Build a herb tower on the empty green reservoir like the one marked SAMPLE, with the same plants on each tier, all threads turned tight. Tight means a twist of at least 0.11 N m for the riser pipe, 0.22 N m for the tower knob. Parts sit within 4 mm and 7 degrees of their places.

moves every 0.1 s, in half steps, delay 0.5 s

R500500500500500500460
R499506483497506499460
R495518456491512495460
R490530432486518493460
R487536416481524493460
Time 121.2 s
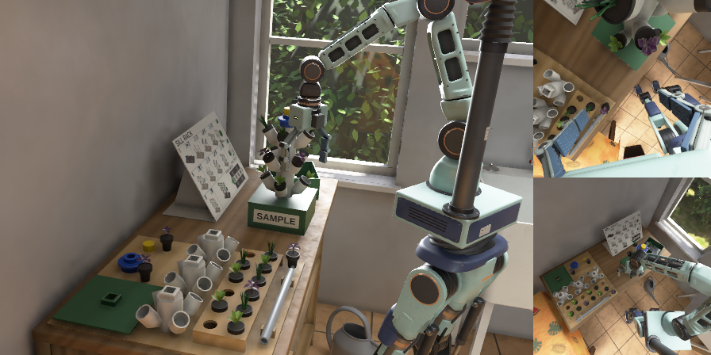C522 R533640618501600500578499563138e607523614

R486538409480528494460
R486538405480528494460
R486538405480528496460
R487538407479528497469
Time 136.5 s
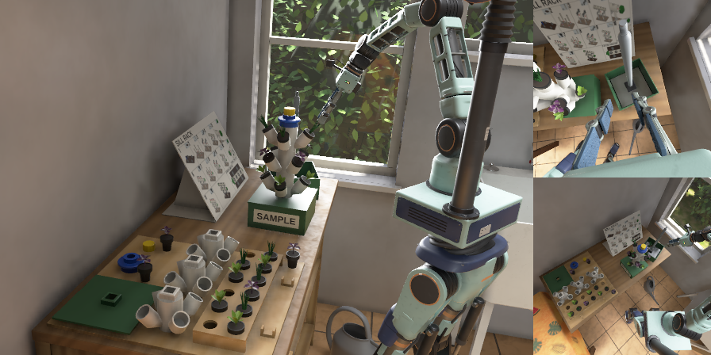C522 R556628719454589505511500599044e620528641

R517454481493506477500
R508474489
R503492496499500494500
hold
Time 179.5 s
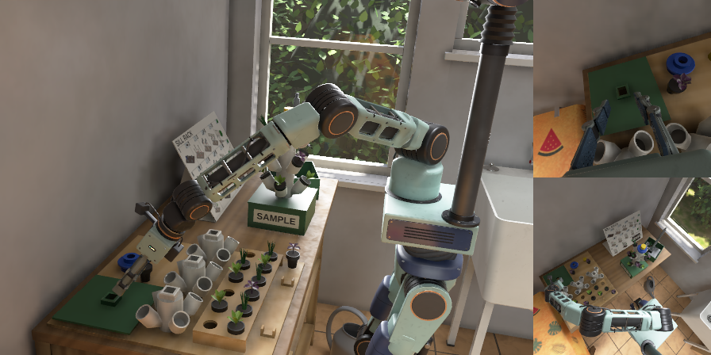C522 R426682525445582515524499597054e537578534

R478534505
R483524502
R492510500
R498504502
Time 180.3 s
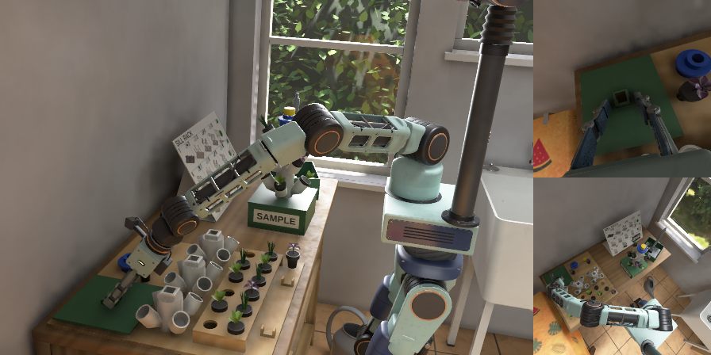C522 R419693527445582515524499597054e530590537

R500498500500500500460
R500498500500500500490
R500498500500500500490
R500498500500500500490
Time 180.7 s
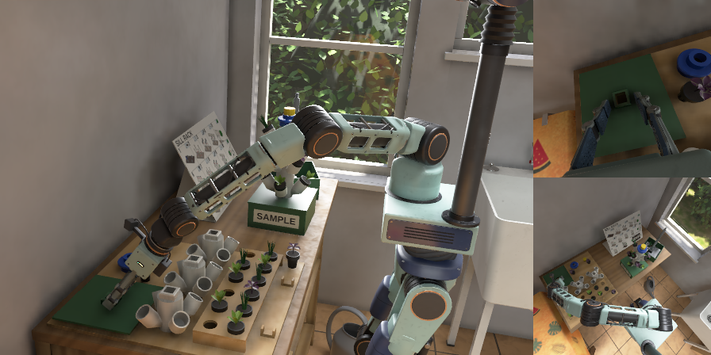C522 R419694527445582514524499597053e530590537

hold
hold
hold
hold
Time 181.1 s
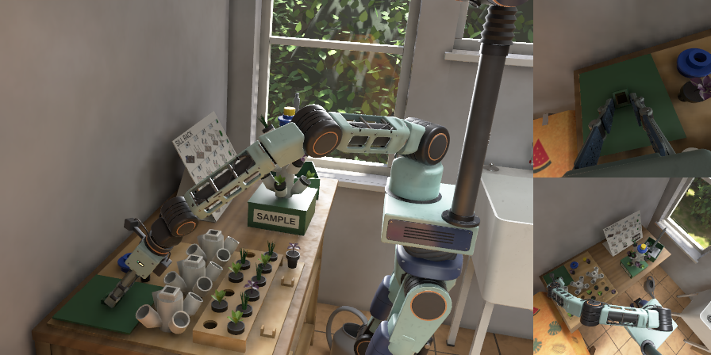C522 R419694528445582514524499597035e530590537

hold
hold
R500498498
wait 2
R500498500
hold
E498500
E481499
E451496
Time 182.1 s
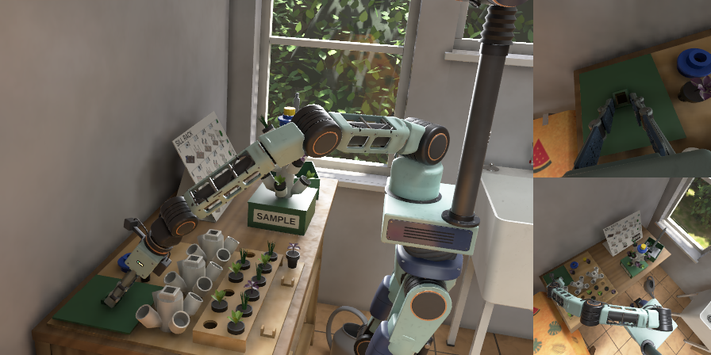C522 R419693527445582514524499597035e530590538

E420494
E400492
E400492
E420494
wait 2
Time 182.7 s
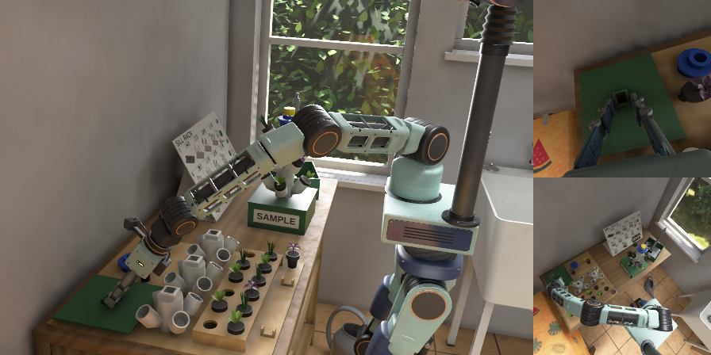C522 R419693527445582514524499597035e530590538

hold
hold
hold
hold
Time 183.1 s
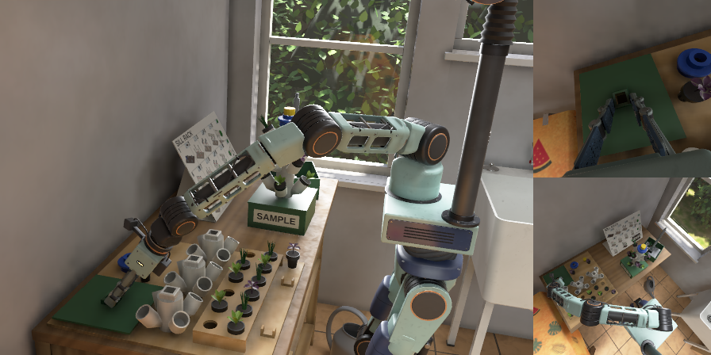C522 R419693527445582514524499597035e530590538

hold
R500468500
R501438502
R501416504
R506418513
R515420531500498500500
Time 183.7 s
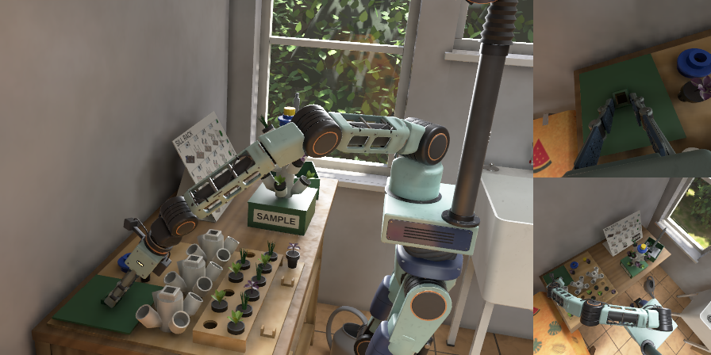C522 R419693527445582514524499597035e530590538

R525426553
R531434572500496500500
R535440583
R538444586502496499500
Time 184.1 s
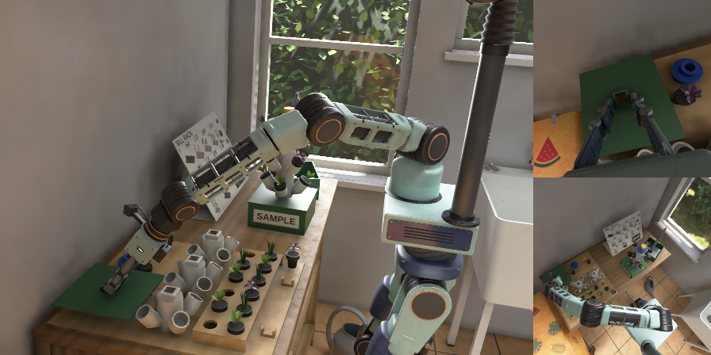C522 R419682528445582514524500597035e532582539

R538444586502496499500
R539444588500496500500
R540444590499496498500
R539444588
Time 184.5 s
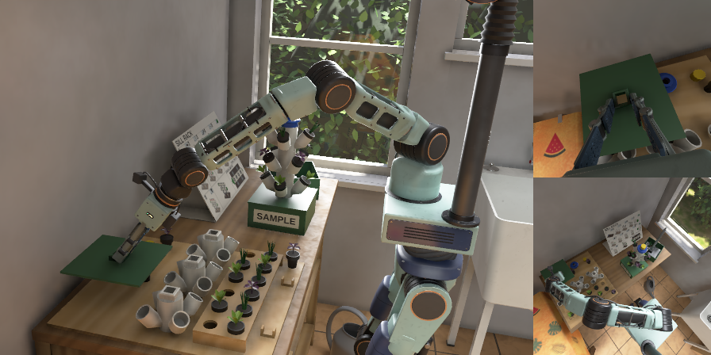C522 R424666538444582513522500598035e537564545

R538444586500498500500
R538444586500496500500
R540444590502496499500
R537444589501496497500
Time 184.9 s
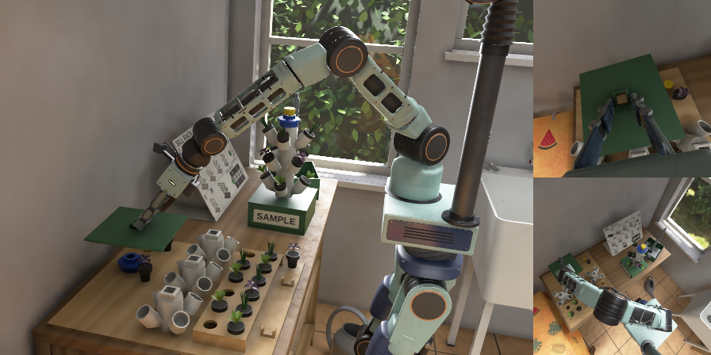C522 R431656555444582511519500598035e544547557

R539444588499496498500
R537444589500496500500
R538446586500496500500
R538446586500496500500
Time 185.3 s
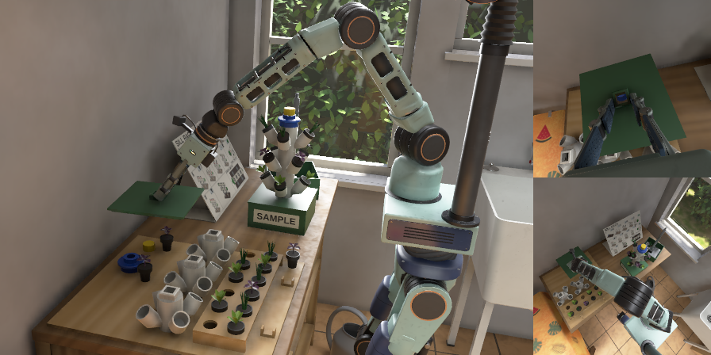C522 R441643576444582509516500599035e553535572

R538446586500496500500
R537444589500496500500
R538444586500496500500
R539444588500496500500
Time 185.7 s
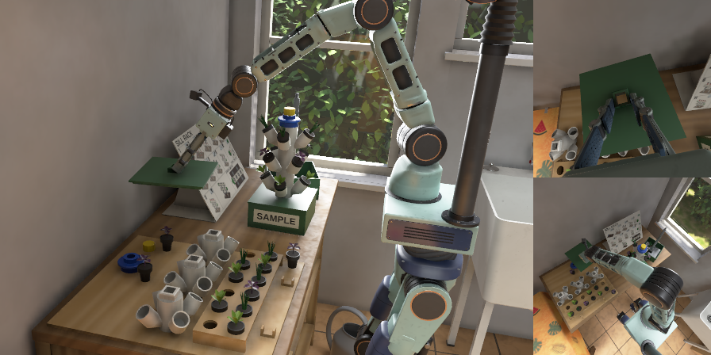C522 R450631595444582507512500599035e564527587

R539446588502496499500
R542448589503496501500
R545452588501496502500
R550456589500496500500
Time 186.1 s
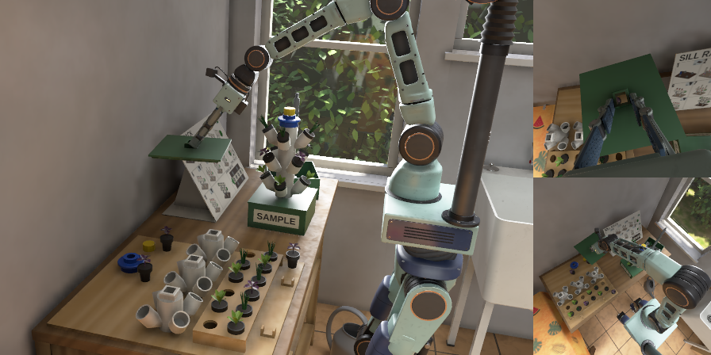C522 R458619614444583504509500600035e575523596

R552460590500496500500
R556466588500496500500
R559468585
R562472587502498499500
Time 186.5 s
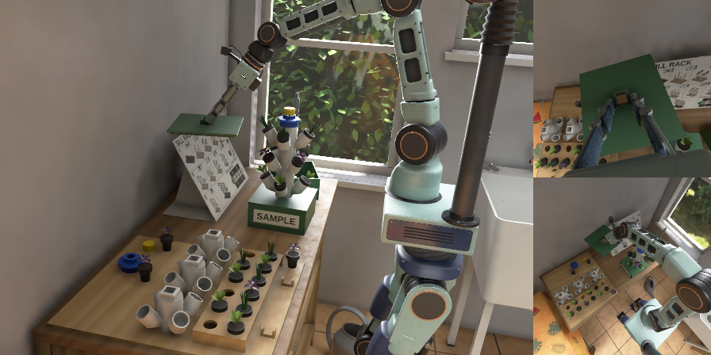C522 R467607633444583502505500600035e583521600

R566478585502496499500
R568484586500496500500
R572486585500496500500
R571488583500496500500
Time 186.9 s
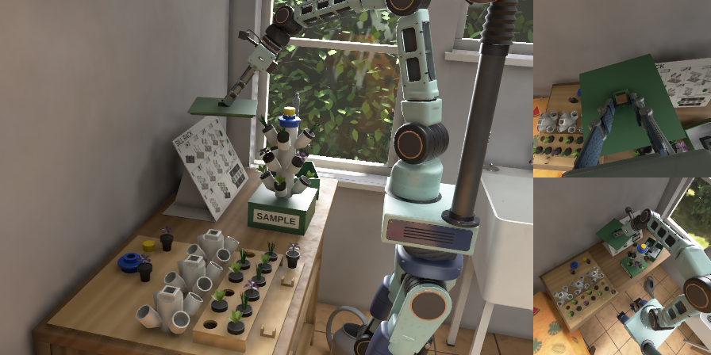C522 R479598652443582500501501600035e587520602

R571490581500496500500
R574490584
R572490581502498499500
R562490569502496499500
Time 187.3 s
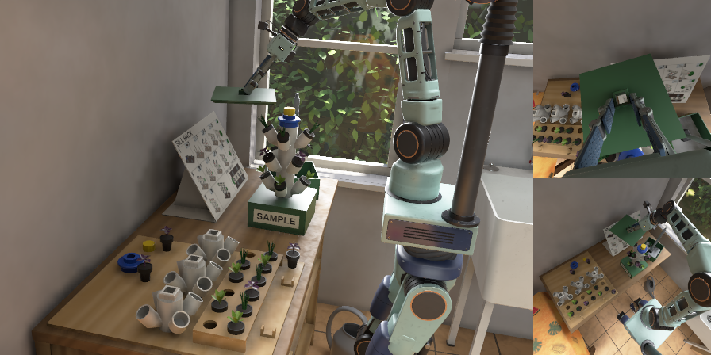C522 R491594668444583499499501600035e589521607

R546494552
R524498528
R507498508501500502500
hold
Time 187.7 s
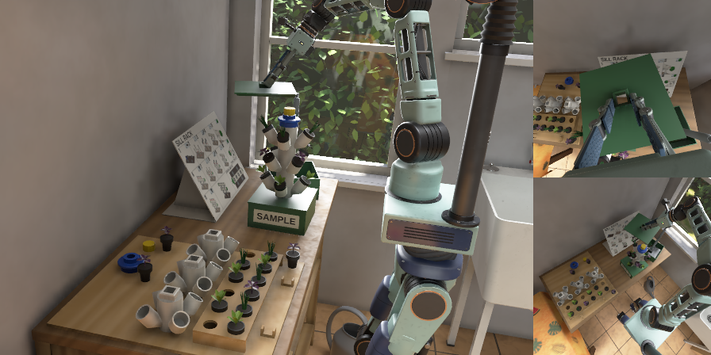C522 R508591689444582496495501600035e590523615

hold
hold
R518498528
R535500558
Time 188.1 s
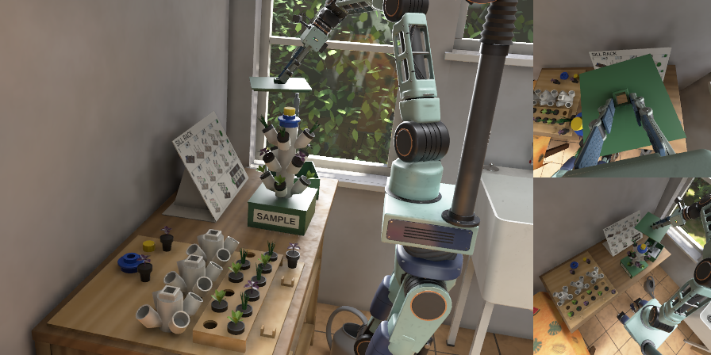C522 R519590700444583495493501600035e591526622

R548504585
R551504592
R551508592501502502500
R548516583
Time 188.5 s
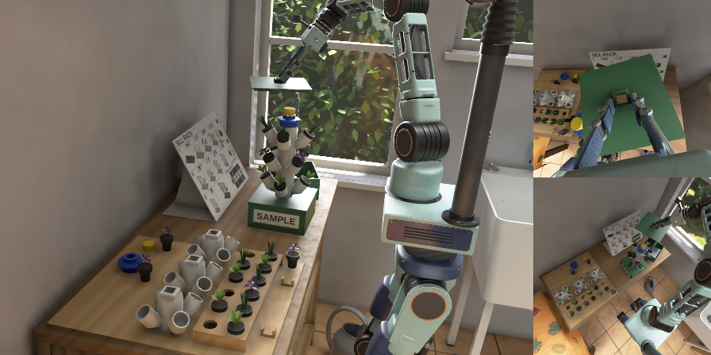C522 R519590700443582495493500600035e591526622

R536534560
R521548537
R508550516
R501546504
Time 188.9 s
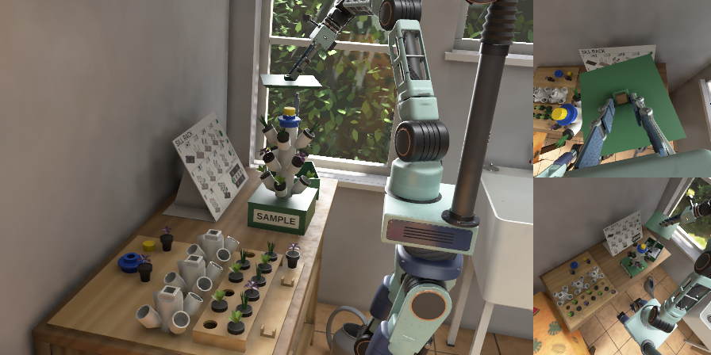C522 R529590718444582495493501600035e591533635

R502548499
R502552499
R500560500
R500570500
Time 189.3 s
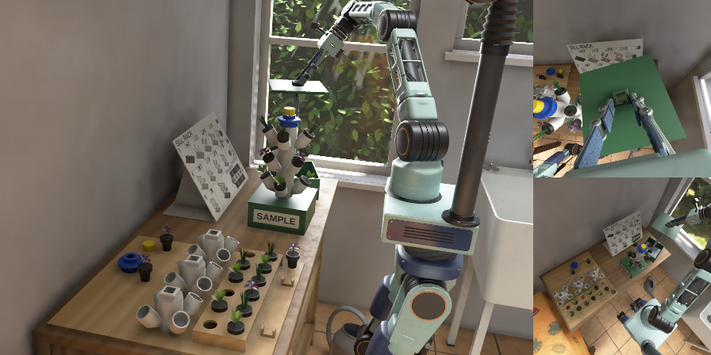C522 R536599730443582495493501600035e593542647

R500576500
R500574500
R502572499
R502574499
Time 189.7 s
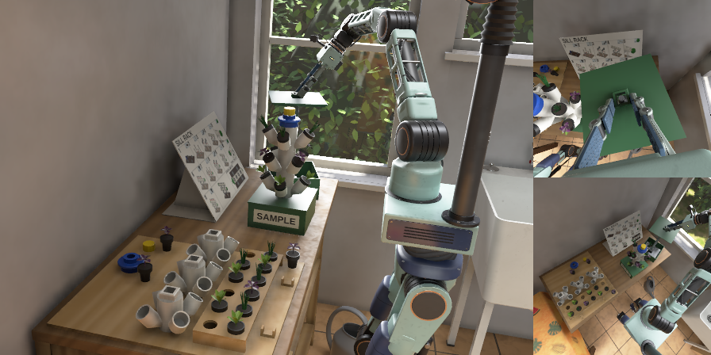C522 R536610730443582496493500600035e593542648

R500572500
R500576500
R500576500
R502574499
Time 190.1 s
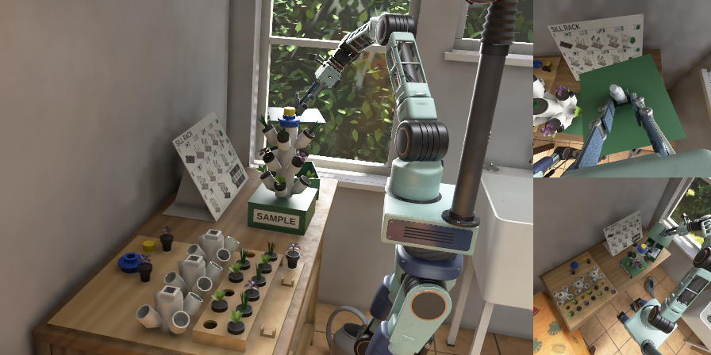C522 R536626731443582496493501600035e593545650

R502572499
R500572500
R500576500
R500572500
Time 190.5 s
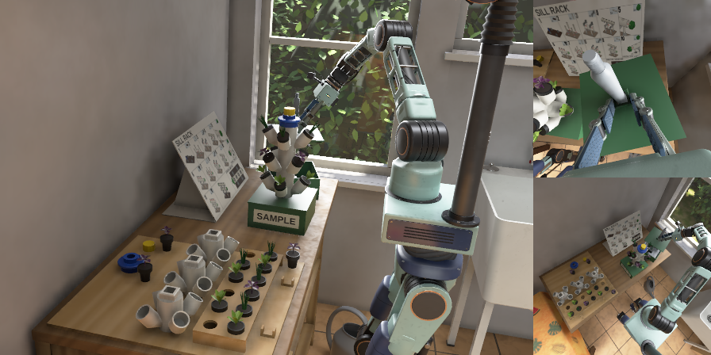C522 R536643731443582496493501600035e593550654

R502568499
R502556499
R500532500
R500508500
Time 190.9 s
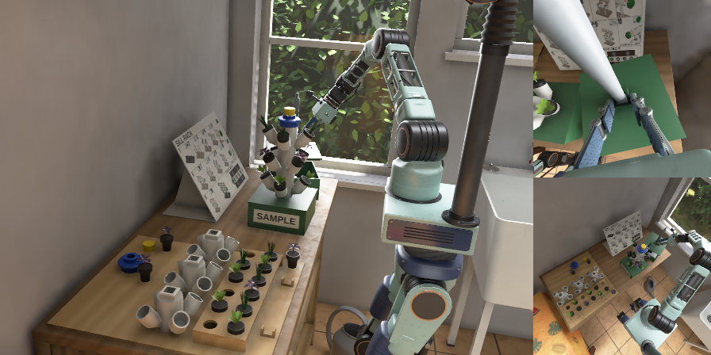C522 R536659731443582496493501600035e593556660

hold
hold
hold
hold
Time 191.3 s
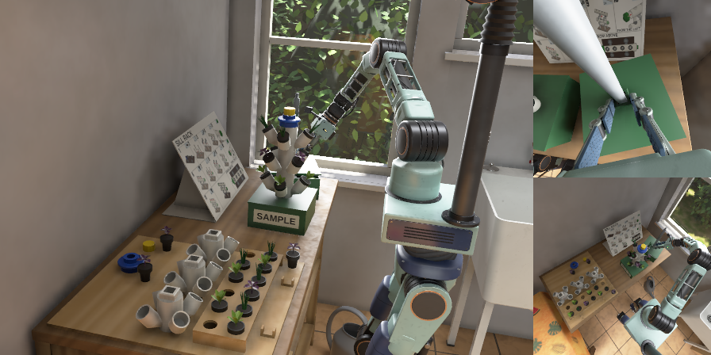C522 R536673731443582496493501600035e593564664

hold
R500500500
R500506500
R499510498
R499510498
R502508499
R500510500
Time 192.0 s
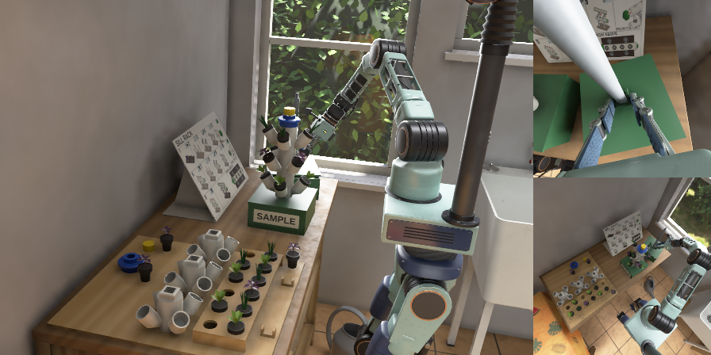C522 R536674731443582496493500600035e593565665

R500508500
R500498500
hold
hold
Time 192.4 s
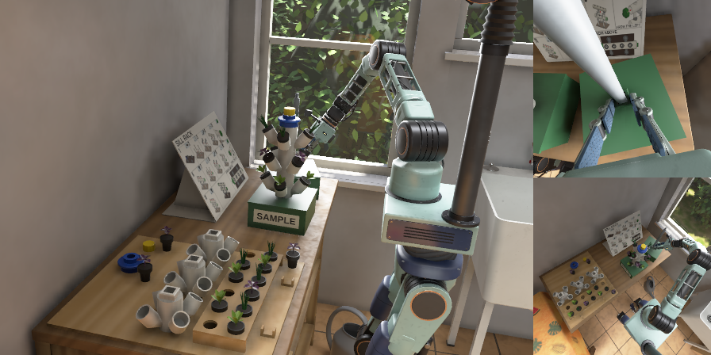C522 R536675731442582496493500600035e593566665

hold
hold
hold
R500500500500500500518
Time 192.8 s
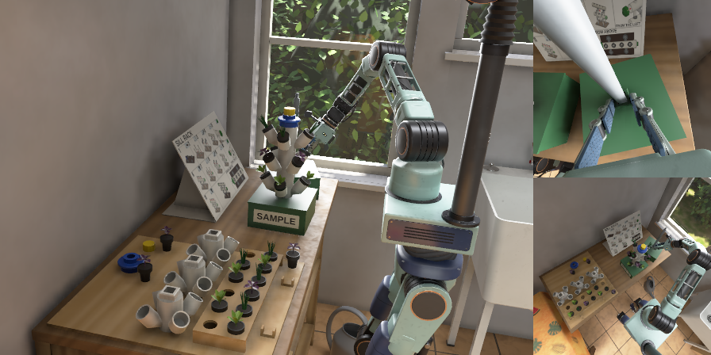C522 R536676731443582496493500600035e593566666

hold
hold
hold
hold
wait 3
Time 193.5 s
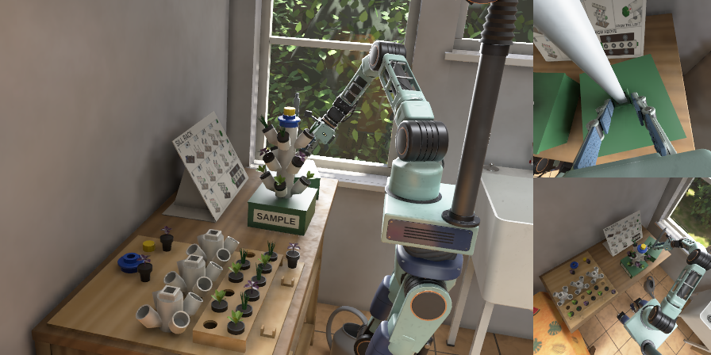C522 R536676731443582496493500600048e593566666

hold
hold
R500502500
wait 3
R517476500
R532450500
R535430496502502499500
R526420489503506497500
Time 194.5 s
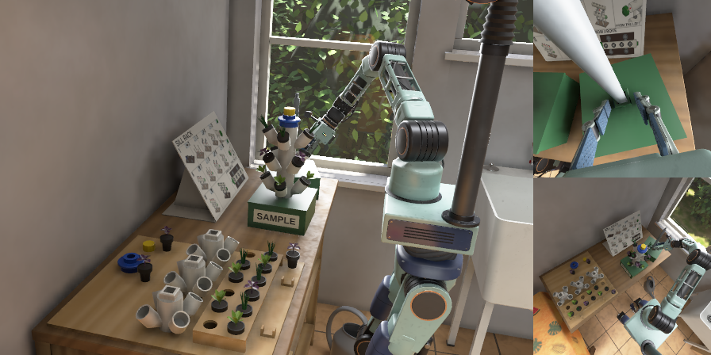C522 R536676731443582496493500600053e593566666

R517408481504508492500
R511402477505510490500
R503398473507512489500
R500396468504514488500
